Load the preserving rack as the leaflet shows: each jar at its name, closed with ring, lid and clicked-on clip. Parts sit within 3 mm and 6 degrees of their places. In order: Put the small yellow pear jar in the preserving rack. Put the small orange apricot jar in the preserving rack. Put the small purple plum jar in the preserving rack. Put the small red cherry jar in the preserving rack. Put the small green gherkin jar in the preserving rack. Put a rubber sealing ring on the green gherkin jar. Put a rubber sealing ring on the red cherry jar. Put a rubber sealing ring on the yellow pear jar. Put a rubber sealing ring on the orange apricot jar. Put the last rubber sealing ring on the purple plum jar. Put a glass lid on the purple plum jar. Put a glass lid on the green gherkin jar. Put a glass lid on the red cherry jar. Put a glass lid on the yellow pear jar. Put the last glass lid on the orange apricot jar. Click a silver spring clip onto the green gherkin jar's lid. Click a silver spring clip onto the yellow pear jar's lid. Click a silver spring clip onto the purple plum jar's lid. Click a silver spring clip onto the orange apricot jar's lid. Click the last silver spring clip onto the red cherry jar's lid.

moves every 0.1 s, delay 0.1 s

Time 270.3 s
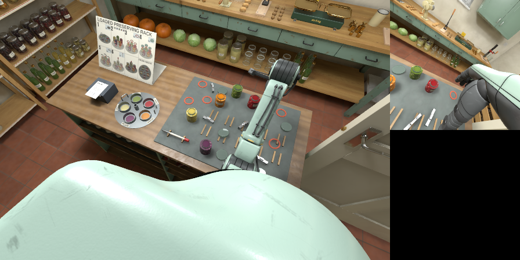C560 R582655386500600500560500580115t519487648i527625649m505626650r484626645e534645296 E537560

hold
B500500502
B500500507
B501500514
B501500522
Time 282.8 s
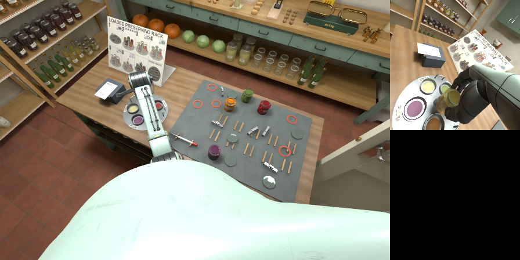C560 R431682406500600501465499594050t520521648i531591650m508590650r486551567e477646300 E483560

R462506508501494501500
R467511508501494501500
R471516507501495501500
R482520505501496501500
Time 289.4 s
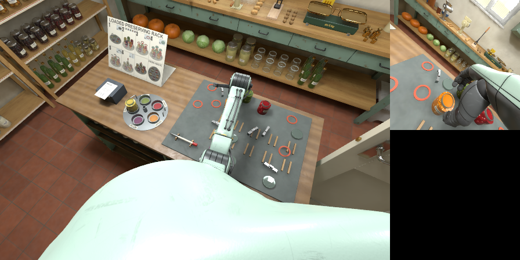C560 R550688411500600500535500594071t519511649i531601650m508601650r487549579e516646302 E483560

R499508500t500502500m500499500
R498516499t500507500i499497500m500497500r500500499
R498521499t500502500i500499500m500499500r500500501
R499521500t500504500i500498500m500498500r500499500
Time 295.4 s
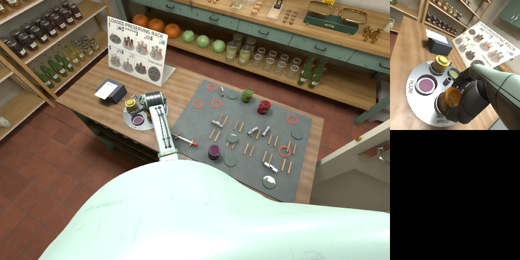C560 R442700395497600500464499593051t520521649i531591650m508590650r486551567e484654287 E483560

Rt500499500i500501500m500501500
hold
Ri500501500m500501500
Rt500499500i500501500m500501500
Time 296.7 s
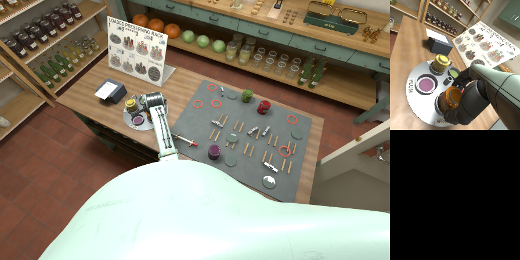C560 R442700396497600500464499593061t519516649i531596650m508596650r487549575e484654287 E483560

R500499500
R500492500
R500483499t500498500i500501500m500502500
R501477499t500495500i500505500m500505500
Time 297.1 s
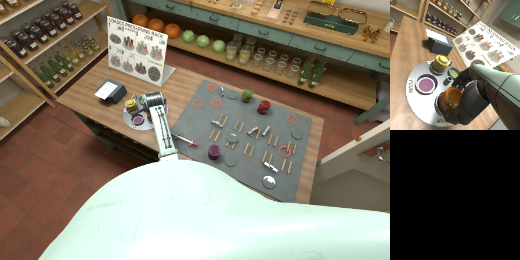C560 R442699395497600500464499593061t519516649i531596650m508596650r487548579e484654287 E483560

R505477497t500495500m500505500
R516483489500502500500
R527490481500503500500
R536496474499504499500
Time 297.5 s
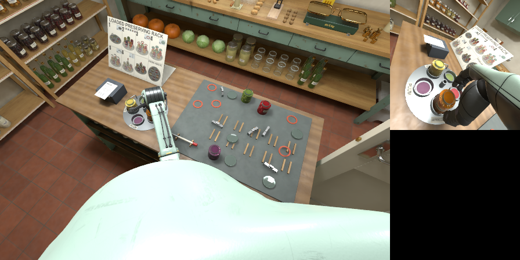C560 R446690393497600501465498594070t519512649i531601650m508601650r487548579e486655286 E483560

R541498471499504499500
R542499470499504500500
R542498470499505499500
R542497471499505499500
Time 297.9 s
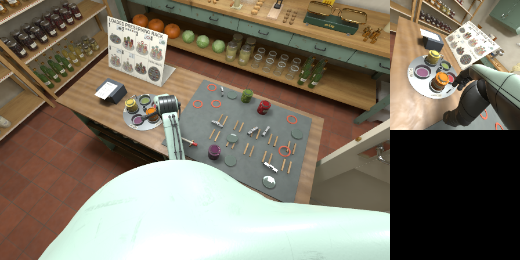C560 R460688383497600501470498595071t519511649i531601650m508601650r487548579e492660273 E483560

R542496470499505499500
R542496470499504499500
R542496470499504499500
R542496471499505499500
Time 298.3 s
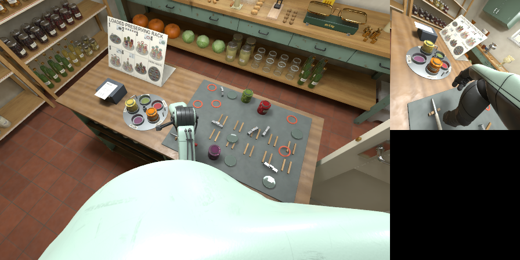C560 R481686368498600501478498597071t519511649i531601650m508601650r487548579e496662260 E483560

R542496470499505499500
R542497470499505499500
R543498470499505499500
R543498471499505499500
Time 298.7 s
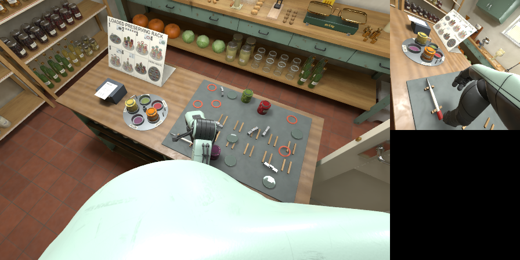C560 R499684355498600501485499599071t519511649i531601650m508601650r487548579e496663248 E483560

R541499471499504499500
R537502473499504499500
R531505478499504498500
R521510485
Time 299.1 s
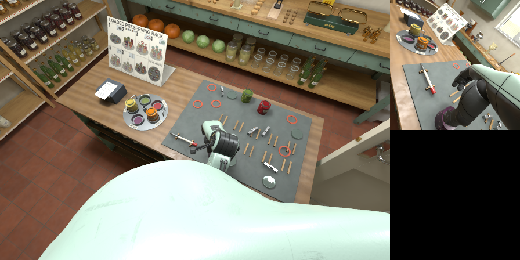C560 R516684343498600501491498600071t519511649i531601650m508601650r487548579e493663241 E483560

R512512492499501499500
R506508497
R502503499
hold
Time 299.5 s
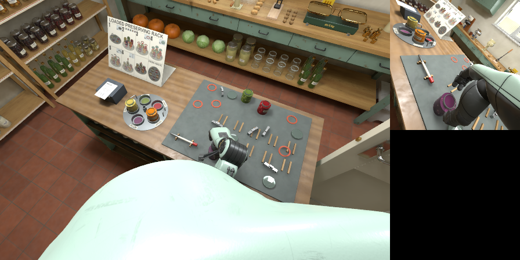C560 R523688338499600501494499600071t519511649i531601650m508601650r487548579e491662239 E483560

hold
R501507502t500502500i499498500m500498500
R502516503499501500500t500503500i499499500m500499500
R502521502t501508500i499497500m500496499r500500499
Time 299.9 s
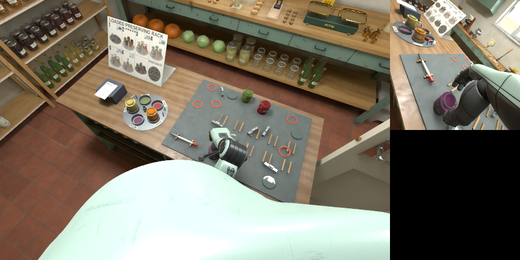C560 R523690339500600500494500600070t519512649i531600650m508601650r487548579e491662239 E483560

R501522501t500501500i501500500m500499500r500500501
R500518500t500505500i500497500m500497500r500500499
R500512499t500497500i500499500m500500501r500500501
R500506499
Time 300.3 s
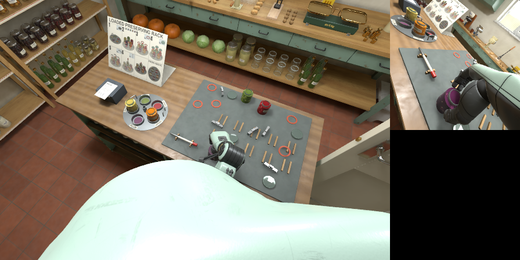C560 R524698339500600499495501600062t520517649i531598650m508598650r487548579e490662237 E483560

R500502500t500497500m500501500
hold
Rt500502500i500498500m500497500
Rt500505500i500495500m500495500
Rm500495500
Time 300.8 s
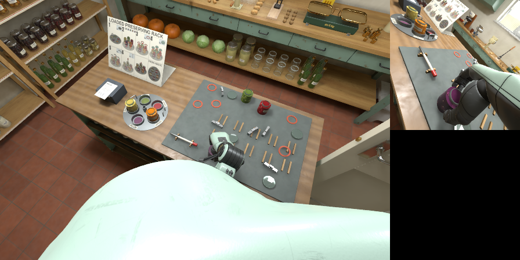C560 R524699339500600500495500600063t520515649i530597650m508597650r487548580e490662236 E483560

Rt500505500i500495500m500494500
Rt500504500i500495500m500494500
Rt500499500i500495500m500494500
Rt500502499i500499499m500498499
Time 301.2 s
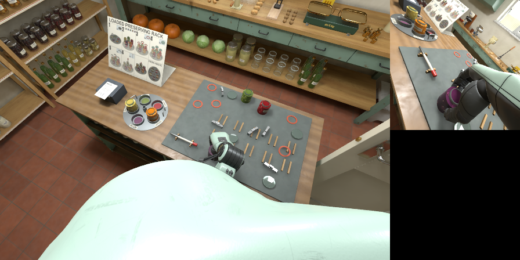C560 R524699339500600500495500600053t520519649i531592650m508591650r487548580e490662236 E483560

Rt500509499i500497499m500497498r500500498
Rt501516498i500495499m500495498r500500496
Rt501517498i499494499m500494498
Ri499492499m500492498r500500496
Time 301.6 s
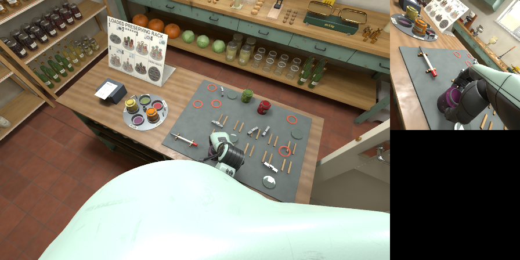C560 R524699339500600499495501600051t520520648i531591650m508590650r487549577e490662236 E483560

Rr500500497
Rr500500497
Rt501516498r500501497
hold
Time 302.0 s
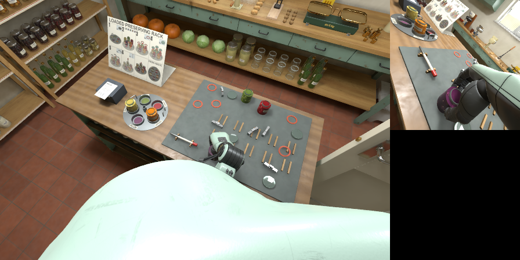C560 R524699339500600499495501600051t520520649i531590650m508590650r487549573e490662236 E483560

R500498500r500501497
R498490501501498500500
R495482503501496500500r500501497
R487479506500493500500
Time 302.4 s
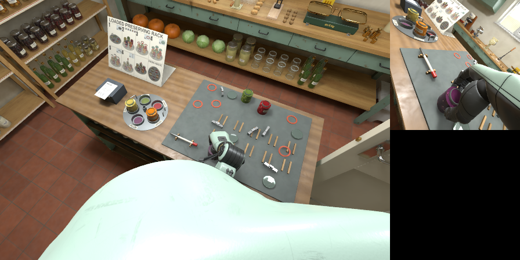C560 R523697339500600500493500600051t520520649i531591650m508590650r487550570e490662237 E483560

R477479510499491500500
R469483514500490500500r500501499
R463488516500489501500
R457493516500487501500
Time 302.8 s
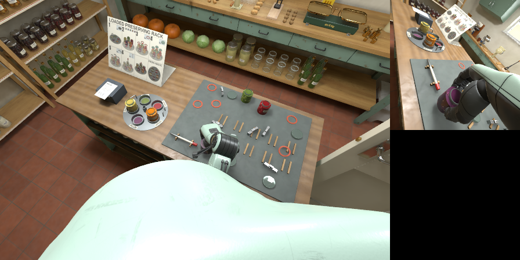C560 R512689344500600500479500598051t520520649i531591650m508590650r486551568e493663241 E483560

R453496516500486501500
R451499516500486501500
R450499516500486501500
R450500516501486501500
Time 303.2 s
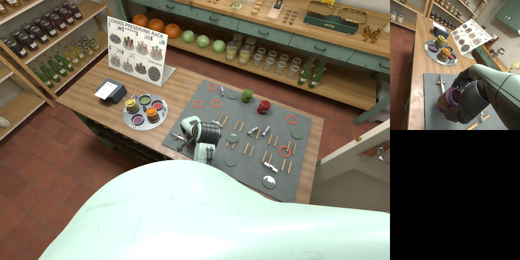C560 R491688351501600499459501591051t520520649i531591650m508590650r486551568e496663247 E483560

R450500516501486501500
R451500516500486501500
R451499517500486501500
R452499518501486502500
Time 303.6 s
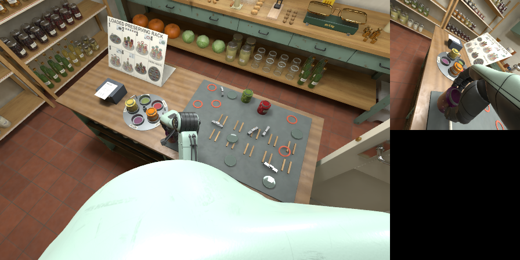C560 R470688358501600499441501581051t520520649i531591650m508590650r486551568e496663256 E483560

R452500520501486502500
R453500522500486501500
R454499524500486501500
R455499527501486501500
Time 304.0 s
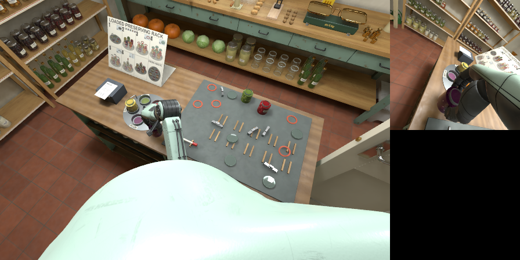C560 R449688367501600499425501566051t520520649i531591650m508590650r486551568e492660270 E483560

R457499530501486501500
R459499532500487501500
R463499534500487501500
R468501532501488502500
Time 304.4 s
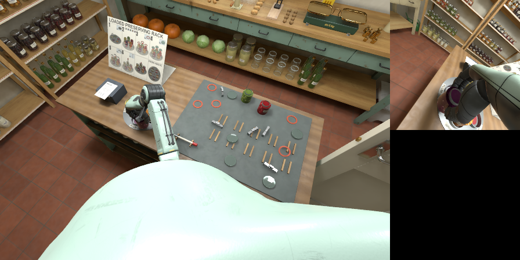C560 R430688380501600498413502549051t520520649i531591650m508590650r486551568e484654289 E483560

R475503529501490502500
R484507520501493501500
R492509512501495501500
R498507505
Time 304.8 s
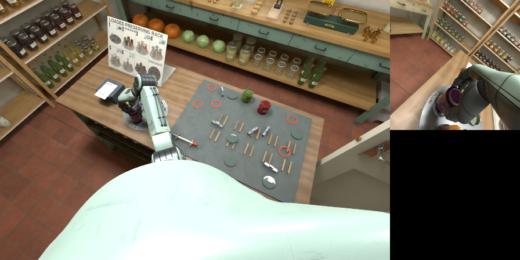C560 R421691390500600498407501536051t520520649i531591650m508590650r486551568e478644303 E483560

R500501502
hold
hold
R501505500
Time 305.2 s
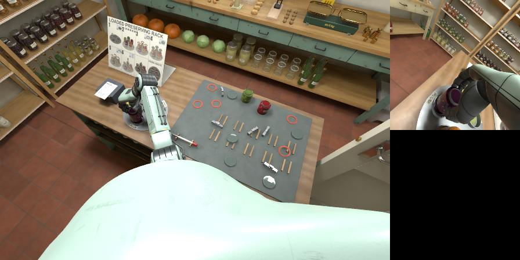C560 R420692392500600499406500535051t520520649i531591650m508590650r486551568e478643305 E483560

R501511500500500499500
R501514500
R500512501
R500510500
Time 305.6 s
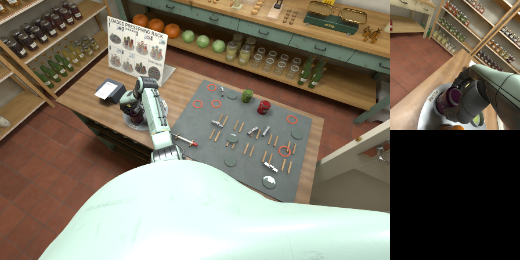C560 R421697392500600499406501535051t520520649i531591650m508590650r486551568e478643305 E483560

R500507500t501512498i499494499m500494499
R500504499t500504500i500498500m500498500
Rt500499500i500501500m500501500
hold
Ri500501500m500501500
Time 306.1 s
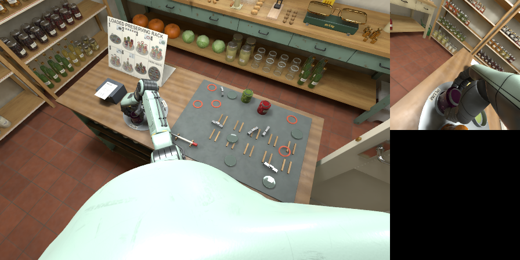C560 R420700392500600499406501535054t520519649i531592650m508591650r486551568e478644305 E483560

Rt500499500i500501500m500501500
Rt500497500i500503500m500503500
Rt500496500i500504500m500504500
Rt500497500i500503500r500499502
Rt500499500r500498506
Rt500501500r500499506
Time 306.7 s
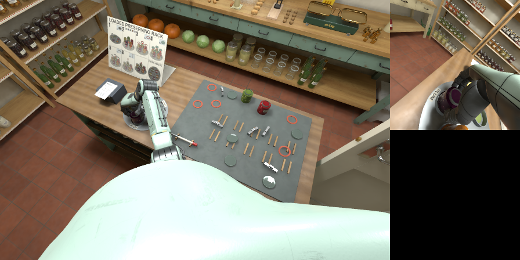C560 R420700392500600499406501535061t520515649i531596650m508595650r486551568e478644305 E483560

Rr500499507
Rr500499506
Rr500499505
hold
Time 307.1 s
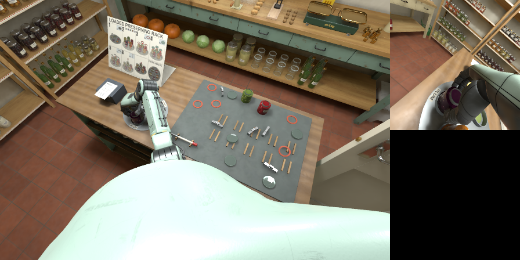C560 R420700392500600499406501535061t520516649i531596650m508596650r487549576e478644305 E483560

R500499500
R500491500r500500501
R501482500t500499500i500502500m500502500
R503477500500501500500t500495500i500505500m500505500
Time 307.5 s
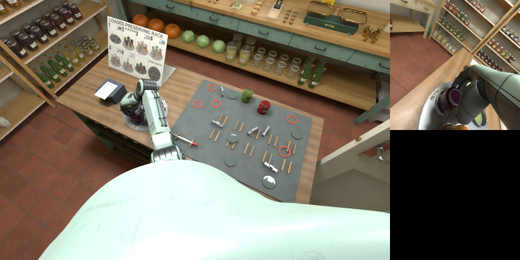C560 R420699392500600499406501535061t520516649i531596650m508596650r487549579e478644305 E483560

R508477501500503500500i500505500m500506500
R523483502500508500500i500504500m500504500
R538491503499511500500t500498500
R549496504499513500500
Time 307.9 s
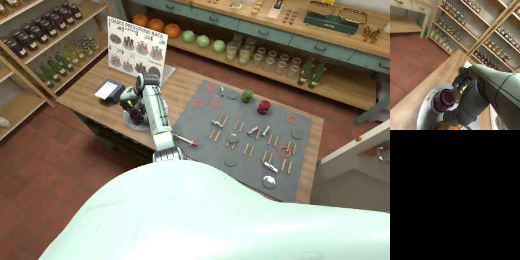C560 R425689392500600500409500541070t519512649i531601650m508601650r487549580e480645303 E483560

R553498505500515500500
R555498505500516500500
R555496505500515499500
R554494504500515499500
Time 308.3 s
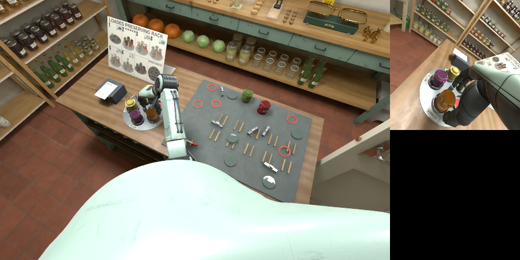C560 R448688394499600500420500560072t519511649i531602650m508602650r487549580e489650297 E483560

R553494504499515499500
R553493505499515499500
R553492505500515499500
R554491505500515499500
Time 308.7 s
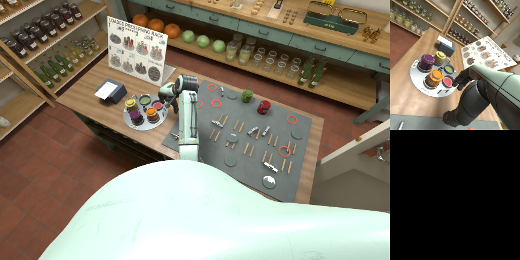C560 R471685396499600499436500577072t519511649i531602650m508602650r487549580e496652294 E483560

R554490505500515499500
R553489505500515499500
R553489505500515499500
R553489505500516499500
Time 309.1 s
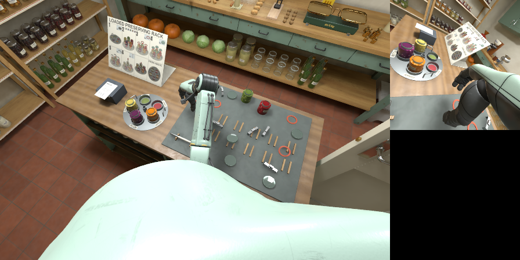C560 R495681398499600500455500589072t519511649i531602650m508602650r487549580e503652293 E483560

R553489505500516500500
R552489504500515500500
R552488504500515499500
R553489505500515499500
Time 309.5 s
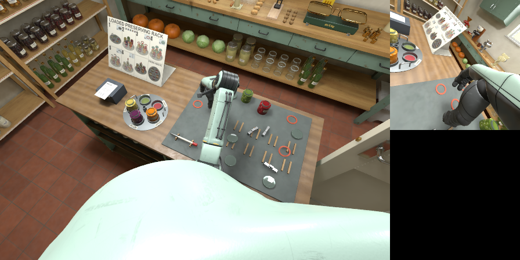C560 R518676400499600500477500597072t519511649i531602650m508602650r487549580e510651295 E483560

R553490505500515499500
R553490505500515499500
R553490504500515499500
R553491504500515499500
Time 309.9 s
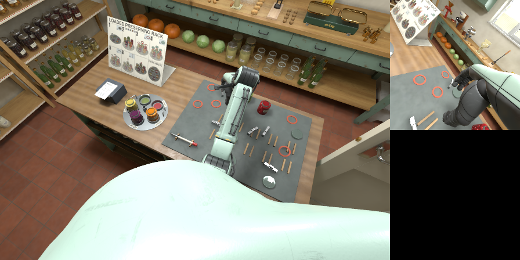C560 R542671402499600500500500600072t519511649i531602650m508602650r487549580e517647298 E483560

R553492505500515499500
R553494505500516499500
R553495505500516499500
R554496505501515499500
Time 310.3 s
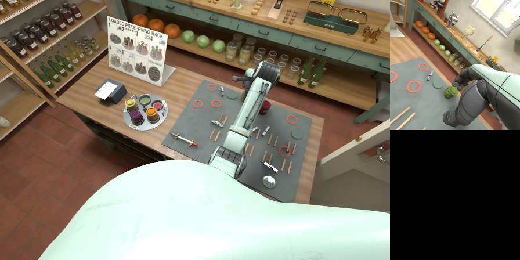C560 R565668404499600499524501597072t519511649i531602650m508602650r487549580e526642303 E483560

R553497505501515499500
R549499504500514499500
R543501503500512499500
R531506503501509499500
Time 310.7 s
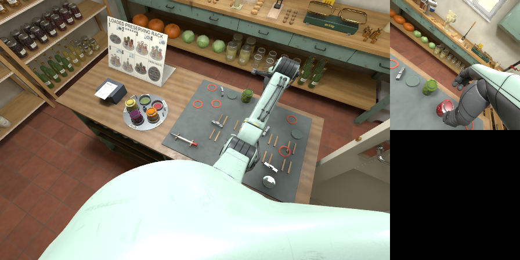C560 R589667406499600499545501589072t519511649i531602650m508602650r487549580e535634308 E483560

R518509502501507498500
R507506501
R501502501500501499500
hold
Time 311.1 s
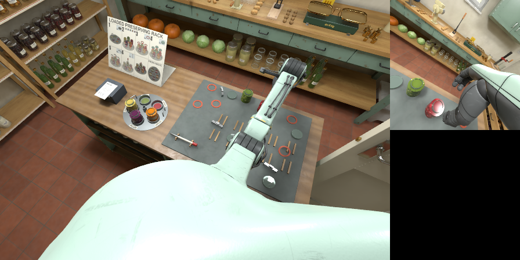C560 R598669406500600500554500584072t519511649i531602650m508602650r487549580e539631309 E483560

hold
R499501500
R499505500e500506499
R499512500e500513500
